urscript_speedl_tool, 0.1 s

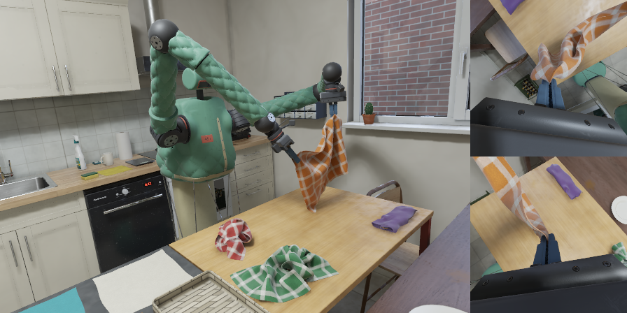R 230 317 1204, 59 81 -2, 22 -18 -96, 2. L 449 179 1402, 2 100 -3, -99 2 12, 3. Base. Camera 707, -2 23 97, 100 8 0

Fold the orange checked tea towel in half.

speedl(in_tool([0.011, -0.017, -0.013, 0.08, -0.22, -0.01]), a=5) # right
rq_move(253) # right
speedl(in_tool([-0.034, -0.012, 0.031, -0.07, 0.02, 0.12]), a=5) # left
rq_move(247) # left
set_base([0.000, 0.000, 0.00])
